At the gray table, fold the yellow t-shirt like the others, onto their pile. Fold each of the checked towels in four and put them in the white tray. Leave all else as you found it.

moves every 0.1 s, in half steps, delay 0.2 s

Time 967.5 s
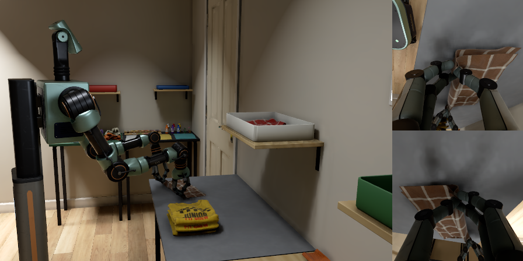C510 R480652663501596530407512464000t500495645i512507645m488503647e412605604 L452653713526596485579488560000t500501645i512486644m488494648e367605685

hold
hold
hold
hold
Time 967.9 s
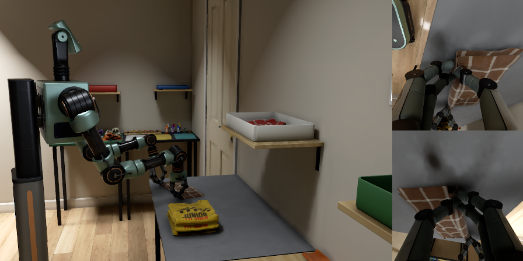C510 R478654662501595532407513464000t500495645i512507645m488503647e409607602 L450654711528595485579486560000t500501645i512486644m488494648e363607684

R500498500
R501498502
hold
hold
hold
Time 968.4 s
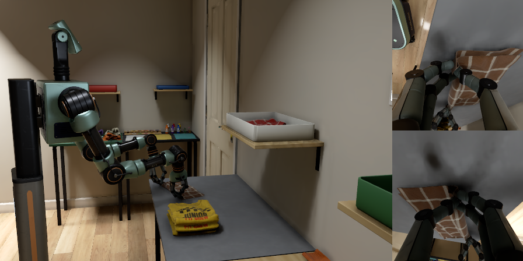C510 R478654662501595532407513464000t500495645i512507645m488503647e409606602 L450654711528595485579486560000t500501645i512486644m488494648e363607684

B497500500
B488500500
B479500500
B479500500
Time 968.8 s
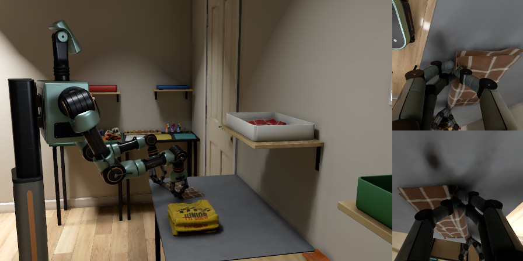C510 R478654663501595532407513464000t500495645i512507645m488503647e409606602 L450654711528595485579486560000t500501645i512486644m488494648e363607684

hold
hold
hold
hold
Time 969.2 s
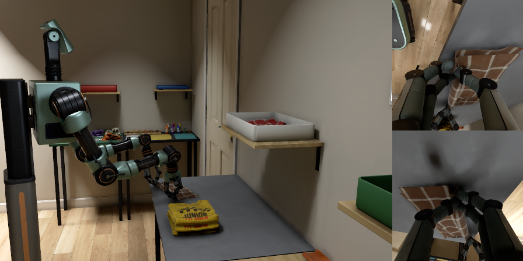C510 R470653658502595532408514465000t500495645i512507645m488503647e403606599 L443653707529595485579486560000t500501645i512486644m488494648e357607680

hold
hold
hold
hold
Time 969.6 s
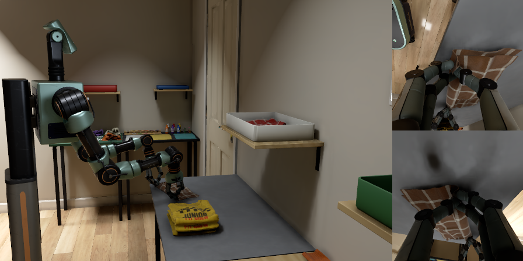C510 R473655660501595532407513464000t500495645i512507645m488503647e404606599 L445655709528595485579487560000t500501645i512486644m488494648e358606681

hold
hold
hold
hold
